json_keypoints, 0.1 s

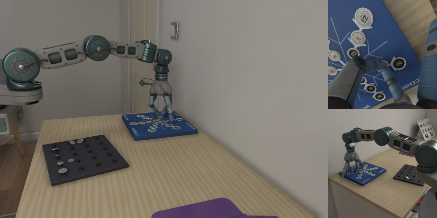R 755 -41 39, 0 0 -100, 100 8 0, 2, tips 0 -11 157, 114 0 147, 0 11 157, -107 0 151. Base. Camera 321 -1077 403, 38 88 -29, 92 -39 3
{"arm": {"points": [755.0, -40.8, 158.9, 744.1, -41.8, 38.9, 766.1, -40.0, 38.9], "thumb": [0.0, -10.5, 156.9], "index": [114.0, 0.0, 146.7], "middle": [0.0, 10.6, 157.1], "ring": [-107.5, 0.0, 150.8]}, "base": [0.0, 0.0, 0.000]}

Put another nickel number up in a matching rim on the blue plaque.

{"arm": {"points": [754.9, -40.9, 158.2, 738.3, -42.3, 38.2, 771.5, -39.6, 38.2], "thumb": [0.0, -15.8, 157.3], "index": [122.3, 0.0, 140.1], "middle": [0.0, 15.8, 157.7], "ring": [-124.4, 0.0, 137.8]}, "base": [0.1, 0.0, 0.000]}
